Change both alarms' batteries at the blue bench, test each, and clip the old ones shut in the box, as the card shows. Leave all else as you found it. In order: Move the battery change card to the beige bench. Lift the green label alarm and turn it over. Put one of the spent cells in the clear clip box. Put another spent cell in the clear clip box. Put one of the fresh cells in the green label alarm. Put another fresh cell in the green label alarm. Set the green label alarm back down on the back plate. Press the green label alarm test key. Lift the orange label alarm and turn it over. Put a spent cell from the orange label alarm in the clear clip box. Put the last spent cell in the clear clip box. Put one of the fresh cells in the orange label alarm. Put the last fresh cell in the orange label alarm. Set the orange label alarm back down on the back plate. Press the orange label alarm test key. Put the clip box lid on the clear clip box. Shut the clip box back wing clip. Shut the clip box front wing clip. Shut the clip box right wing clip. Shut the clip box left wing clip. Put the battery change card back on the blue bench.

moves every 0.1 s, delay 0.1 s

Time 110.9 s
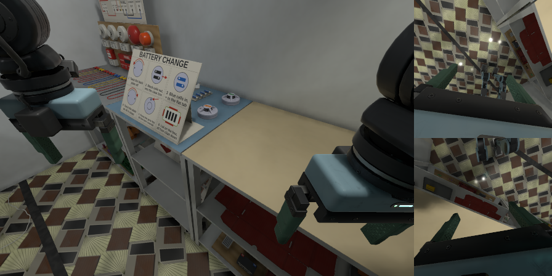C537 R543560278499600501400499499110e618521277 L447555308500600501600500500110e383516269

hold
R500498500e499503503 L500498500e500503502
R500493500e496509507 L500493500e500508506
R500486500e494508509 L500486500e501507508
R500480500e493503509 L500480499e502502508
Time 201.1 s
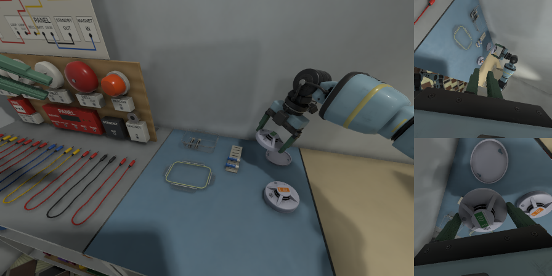C537 R558590369474596507552520417099e602544293 L434525322574560531556420519018e366545256

R525512508495505483500
R520510506495505486500
R515507504497504490500
R508503502499502494500
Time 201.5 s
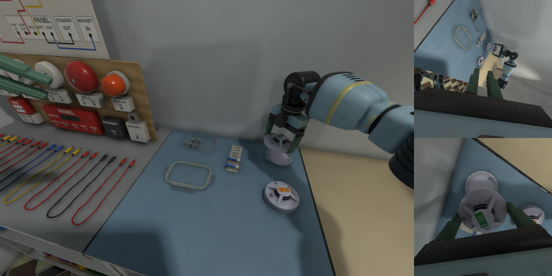C537 R568595372497600501547502412099e591542297 L434525322574560531556420519018e366545256

hold
R500500500
hold
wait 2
R504510503
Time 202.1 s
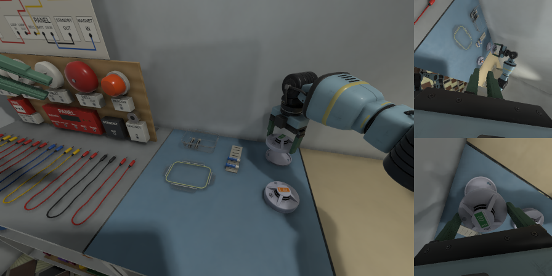C537 R569596373500600500546500411099e589543298 L434525322574560530556420519018e366545256

R508522506499499500500
R509531506
R508532506
R506526504
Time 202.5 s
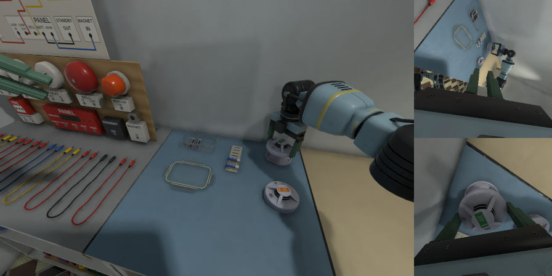C537 R572604374500600499547499412099e585547299 L434525322574560531556420519018e366545256

R502518501
R500513500
R500511500
R500509499
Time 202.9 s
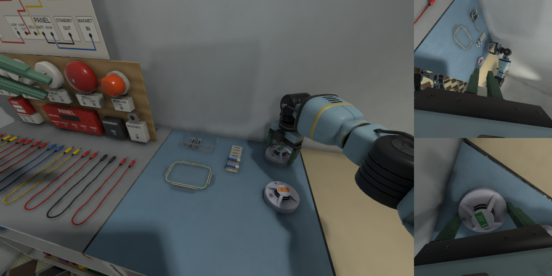C537 R573613376500600500547500412099e582552300 L434525322574560531556420519018e366545256

hold
hold
R500511498
R500514498499502500500
R500514498498510500500
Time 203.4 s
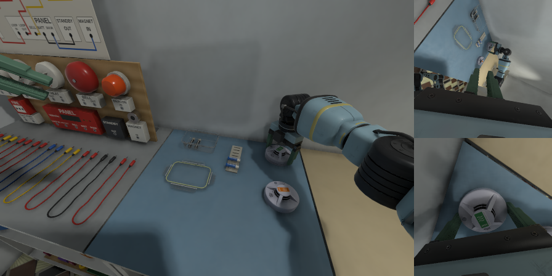C537 R573613376500600501547501412099e582552300 L434525322574560531556420519018e366545256

R500514498498520500500
R500514498499532500500
R500514498499541500500
R500514498498545500500
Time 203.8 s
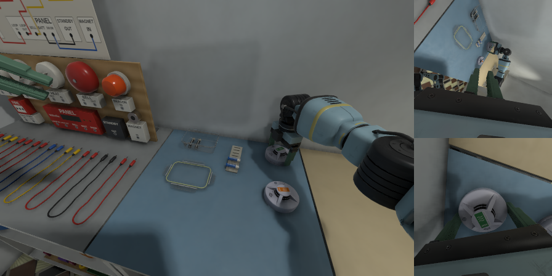C537 R573613376500600501520501402099e583552300 L434526322574559531556420519018e366546256

R500514498498545500500
R500513498499537500500
R500512498499527500500
R501505499499515500500 L501500502
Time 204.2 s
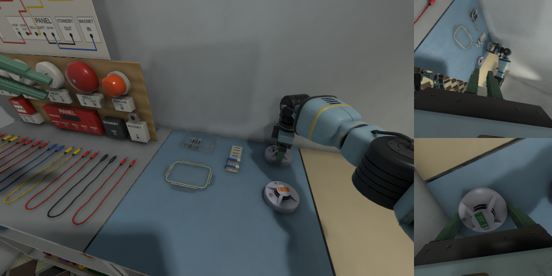C537 R573614376500600501459501409099e582552300 L434525322574559531556420519018e366545256

R501498499
R501491499499498500500
R500484499499493500500
R499482500500491500500
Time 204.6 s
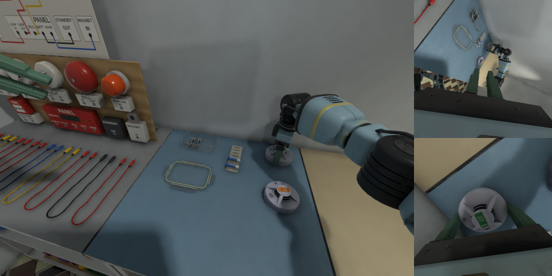C537 R573612375500600500449500414099e583551299 L434525322574560530556420519018e366545256

R500485500500492500500
R501491500500495500500
R500497500
hold
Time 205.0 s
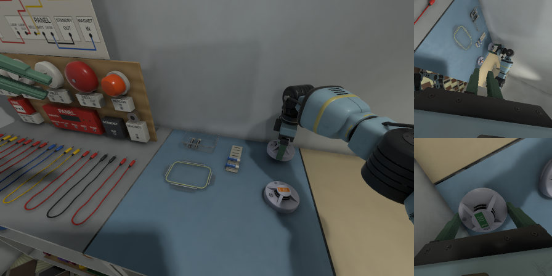C537 R573606376500600500459500409099e584548299 L434525322574560531556420519018e366545256

hold
hold
R500505500
R500510500
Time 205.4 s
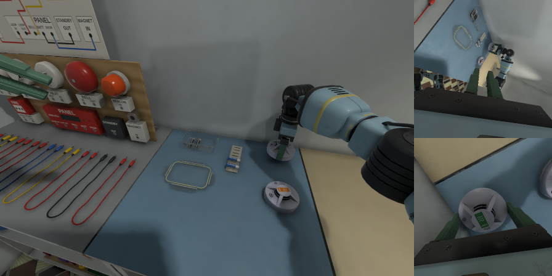C537 R573606376500600500459500409099e584548299 L434525322574560531556420519018e366545256

R500514500
R500514500
R500513500
R500511500500500500511
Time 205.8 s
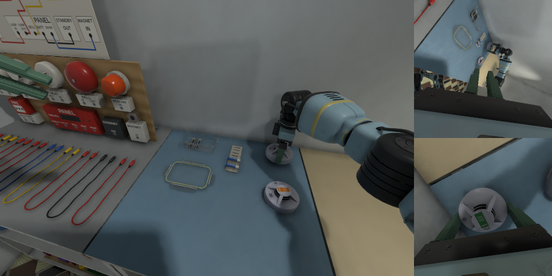C537 R573611376500600500459500409099e583551299 L434525322574560531556420519018e366545256

R500506500
hold
hold
hold
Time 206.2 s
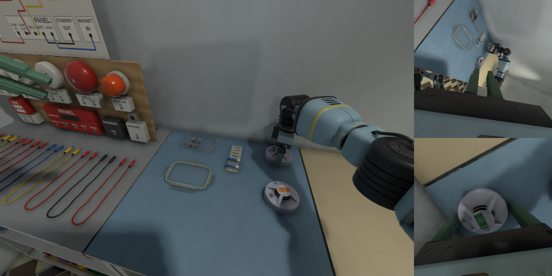C537 R573614376500600500459500409110e582552299 L434525322574560531556420519018e366545256

hold
R500494500
R500488499
R499483498
R498482495
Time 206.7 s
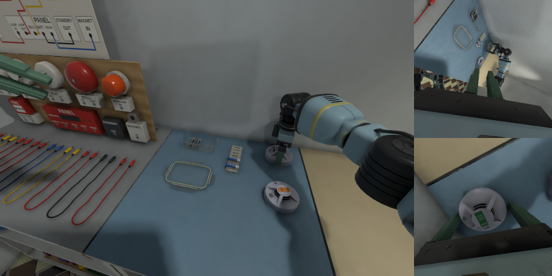C537 R573612375500600500459500409110e583551299 L434525322574560530556420519018e366545256

R496490491
R494501488
R496509491
R499510497
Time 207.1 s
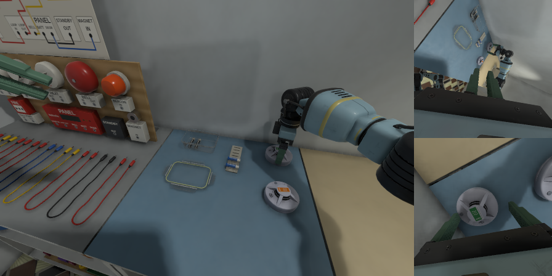C537 R571608372500600500459500409110e591549298 L434525322574560530556420519018e366545256

R500507500
hold
hold
hold
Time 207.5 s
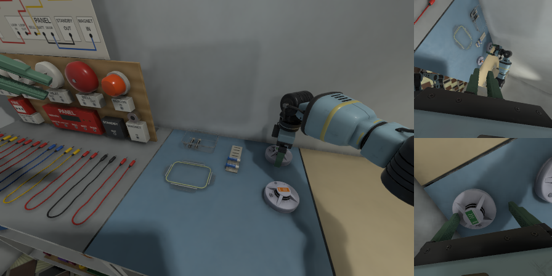C537 R571610371500600500459500409110e592550297 L434525322574560531556420519018e366545256

hold
hold
hold
R500493499
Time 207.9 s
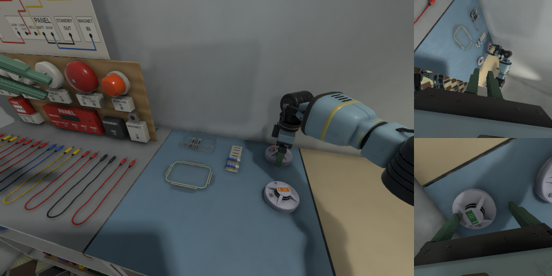C537 R571610371500600501459501409110e592550297 L434525322574560531556420519018e366545256

R498482499499499500500
R489474497500495500500
R478474494500490501500
R471482491499486501500
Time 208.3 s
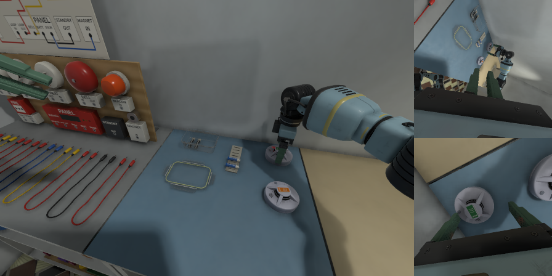C537 R569603371500600500462501407110e593546297 L434525322574560530556420519018e366545256

R466492489499483500500
R464497489500482500500
R464497489500481500500
R464497489500482500500
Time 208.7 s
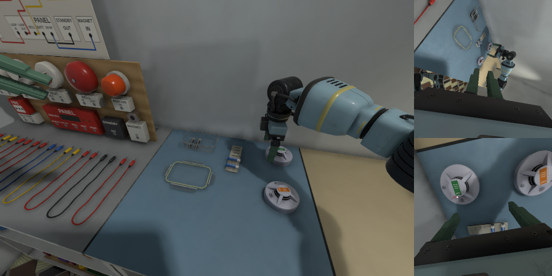C537 R555598366500600500485500401110e591544298 L434525322574560530556420519018e366545256

R463497489500482500500
R464498489499482501500e485495504
R464498489499482501500
R464497489500482500500
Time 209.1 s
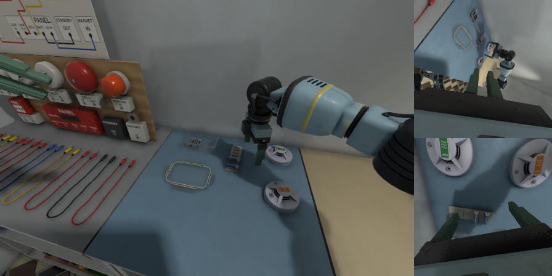C537 R539596361500600500514500401110e585542299 L434525322574560530556420519018e366545256

R464496489500482500500
R464497489500482500500
R464498489500482500500
R464498489500482501500
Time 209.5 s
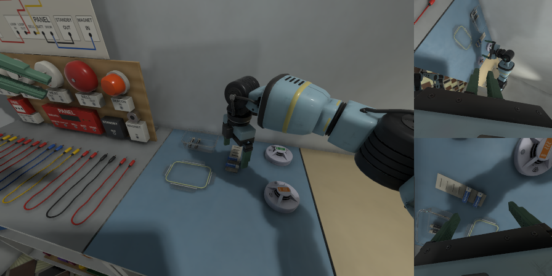C537 R523595356500600500540500408110e577541300 L434525322574560531556420519018e366545256

R464497489500482501500
R464497489500482500500
R465497490500483500500
R470498492500486500500
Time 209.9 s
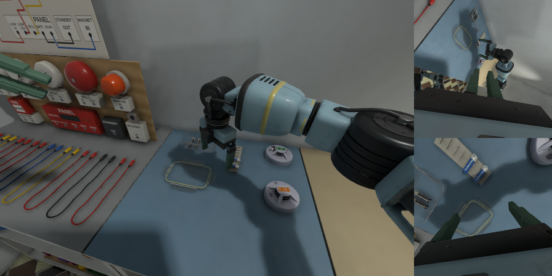C537 R507594351500600500564500423110e566541301 L434525322574560530556420519018e366545256

R478499493500489500500
R489499496
hold
hold
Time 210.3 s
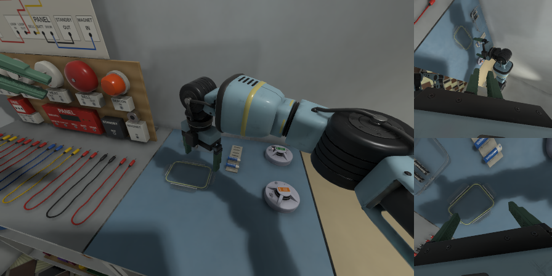C537 R498593348500600500576500435110e559540301 L434525322574560531556420519018e366545256

hold
B500500499
B500502493
B500506482
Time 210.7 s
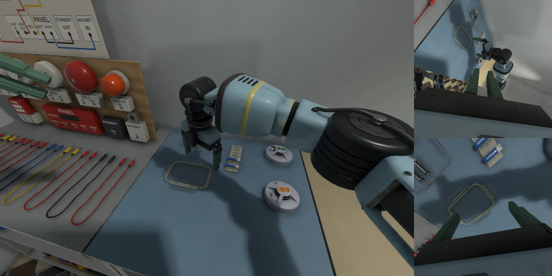C537 R498593348500600500575500434110e559540301 L434525322574560531556420519018e366545256

B500511468
B499515456
B499518446
B500521438
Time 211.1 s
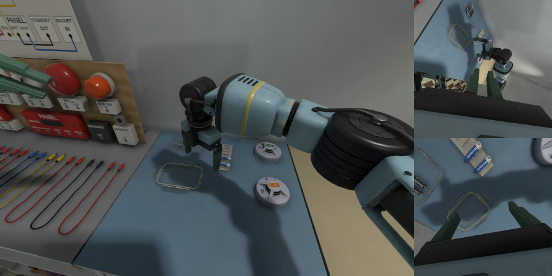C537 R498593348500600500575500434110e559540301 L434525322574560530556420519018e366545256

B500523431
R499501501 B500524427
B500525425
B500524427
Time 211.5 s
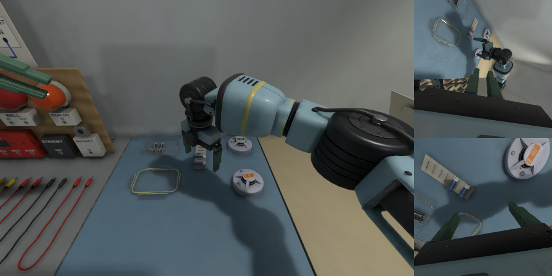C537 R498593348500600500575500434110e559540301 L434525322574560530556420519018e366545256

B500523430
B500521436
B500519444
B500515453
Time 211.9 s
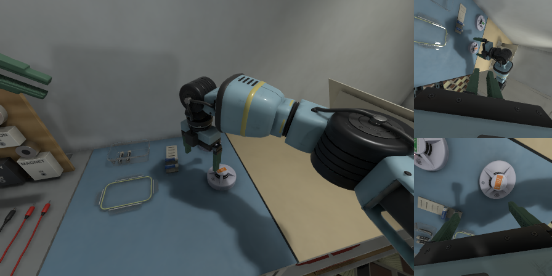C537 R498593348500600500575500434110e559540301 L434525322574560530556420519018e366545256

B500511464
B499507477
hold
hold
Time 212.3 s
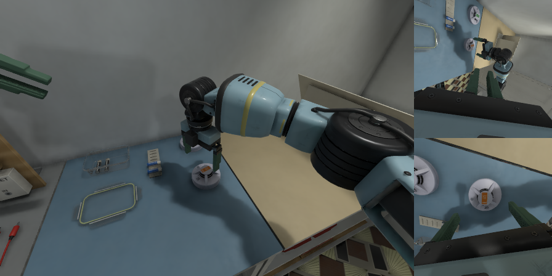C537 R498593348500600500575500434110e559540300 L434525322574560530556420519018e366545256

hold
hold
hold
hold
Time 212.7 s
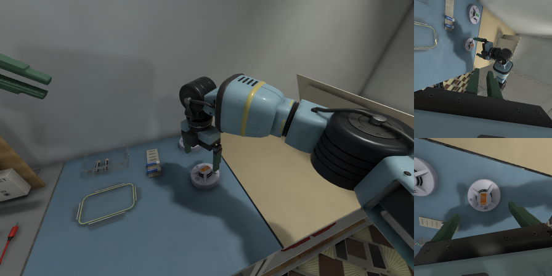C537 R498593348500600500575500434110e558540301 L434525322574560531556420519018e366545256

hold
R503511501500503500500
R506524502500506500500
R506534502500505500500
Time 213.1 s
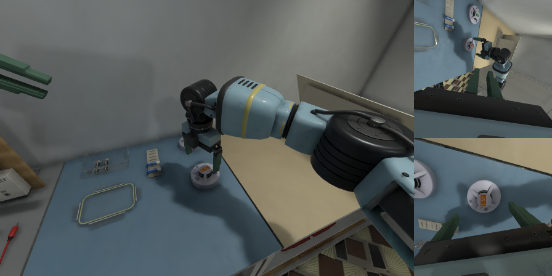C537 R498596348500600500573500432110e559541301 L434525322574560531556420519018e366545256

R505537502500504500500
R503534501
R501526500
R500514500
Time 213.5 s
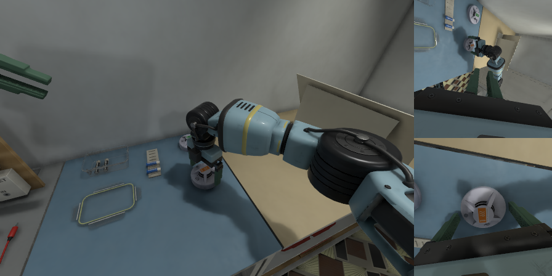C537 R500611349500600500570500428110e560549301 L434525322574560531556420519018e366545256

hold
hold
R500500500500500500460
R500500500500500500460
R500500500500500500460
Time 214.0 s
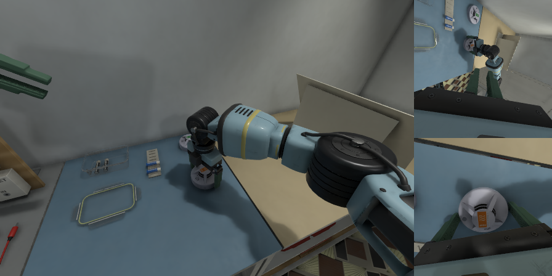C537 R500613349500600500570500428103e560551301 L434525322574560531556420519018e366545256

R500500500500500500490
R500500500500500500490
R500500500500500500490
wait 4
R500503500
R500506500
R500510500
R500512500500499500500
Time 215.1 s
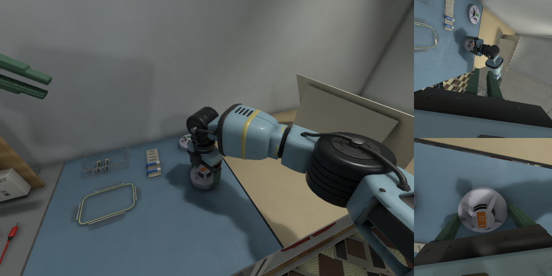C537 R500614349500600500570500428099e559551301 L434525322574560531556420519018e366545256

R500513500500492500500
R500513500500482500500
R500513500500471500500
R500513500500463500500
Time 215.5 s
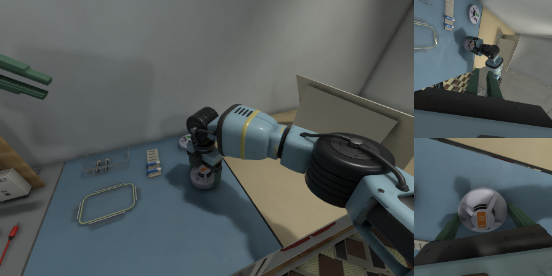C537 R500614350500600500578500437099e559551301 L434525322574560531556420519018e366545257

R500513500500460500500
R500513500499461500500
R500514500499467501500
R500513500499476501500
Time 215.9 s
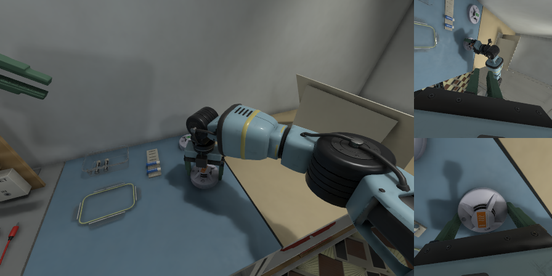C537 R500613350500600500599500488099e559551301 L434525322574560531556420519018e366545257

R499511500499487500500
R500509500
R500508499
hold
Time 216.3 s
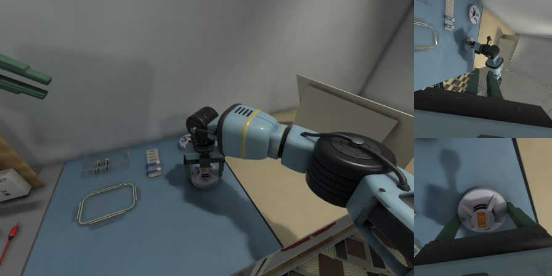C537 R500613349500600501599500510099e559551301 L434525322574560531556420519018e366545256

hold
R500498499
R499486499499499501500
R497472498498499507500
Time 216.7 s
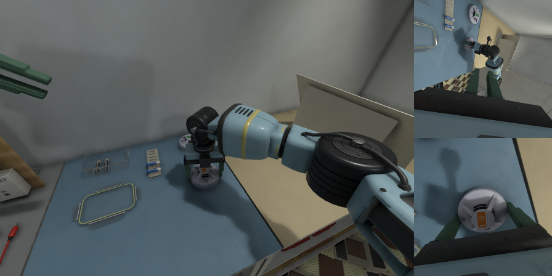C537 R500613349500600500599500511099e560551301 L434525322574560531556420519018e366545256

R494465495497499513500
R493470494496499517500
R492477494495499518500
R492481494494499518500
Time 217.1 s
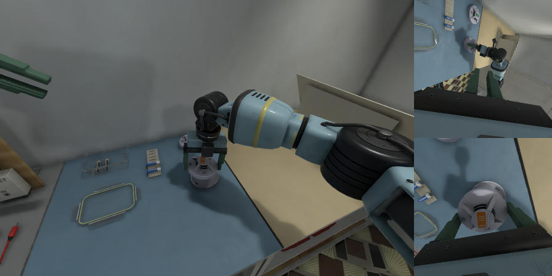C537 R498600347484599496598517512099e567547301 L434525322574560531556420519018e366545256

R491481493495498518500
R492481493495498519500
R492481493495499519500
R492481493495499518500
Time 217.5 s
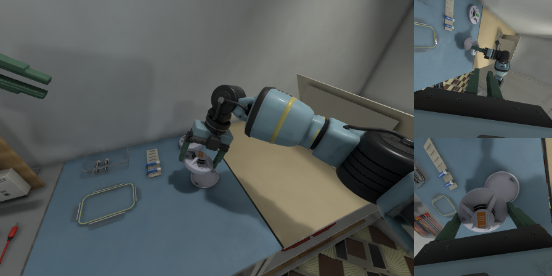C537 R494592344457590488589544512099e576551300 L434525322574560531556420519018e366545256

R492480493495499518500
R493480493495499519500
R493480493495498519500
R493479494495498519500
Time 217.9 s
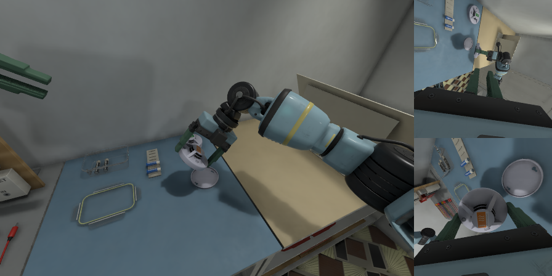C537 R491583341435573481573568509099e582557299 L434525322574560531556420519018e366545256

R493479493495499518500
R494479493494499518500
R494478494495498519500
R494479494495498519500
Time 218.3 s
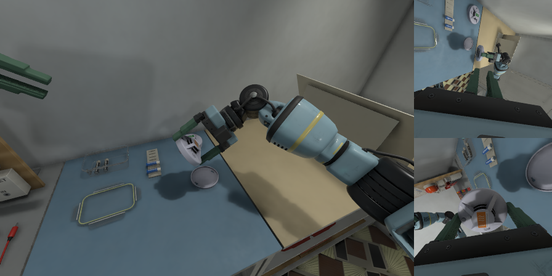C537 R488573338418551474551586504099e584564297 L434525322574560531556420519018e366545256

R494479493495499518500
R495478494495499518500
R495477494495498519500 L502500500
R495478494495498519500 L511498501
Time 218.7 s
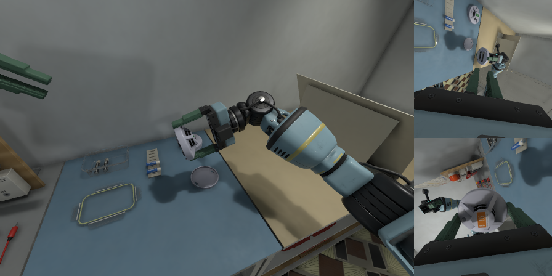C537 R486564335408524469526597499099e584571295 L434525322574560531556420519018e366545256

R496478494495499519500 L523496502
R497478494495499518500 L536494503500499500500
R497478494495499518500 L544493503501498500500
R496478494495498519500 L547492503
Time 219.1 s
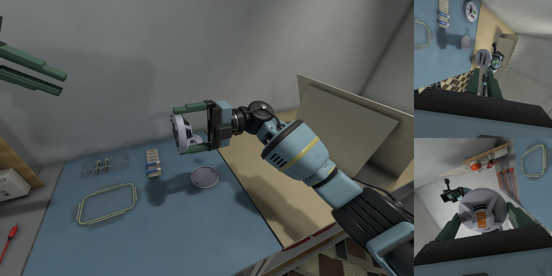C537 R485554333406495466498600491099e581580292 L443523323574560531556420520018e370544262

R497478494495498519500 L547493504
R497478494495499518500 L547498506501499500500e522490525
R498478494495499518500 L545504508501498500500
R499478494495499519500 L535510508
